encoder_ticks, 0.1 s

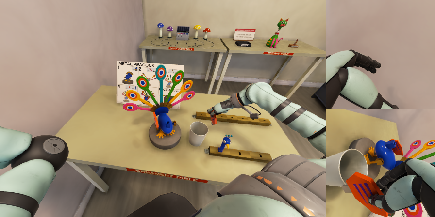R joints -25 70 26 110 122 -73 -58, 332 -472 203, 38 -16 -91, 37 93 -1, 3, tips 13 32 104, 17 48 106, 3 48 105. L joints 79 -9 48 130 -32 -98 89, 408 446 570, 94 29 -20, 32 -93 17, 81, tips 13 10 103, 18 -89 104, 3 -89 105. Torso joints 442. Base. Head -28 43. Camera 66 -42 648, 65 -35 -68, -47 -88 0
1764,2846,2340,3298,3432,1216,1384,3,13,32,104,17,48,106,3,48,105,2952,1941,2596,3532,1689,931,3060,81,13,10,103,18,-89,104,3,-89,105,442,0,0,2048,1728,2533

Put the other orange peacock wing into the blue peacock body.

1883,2891,2234,3299,3417,1243,1427,0,15,45,100,17,40,102,3,44,104,2952,1942,2596,3532,1690,930,3060,81,13,10,103,18,-89,104,3,-89,105,442,0,0,2048,1729,2533
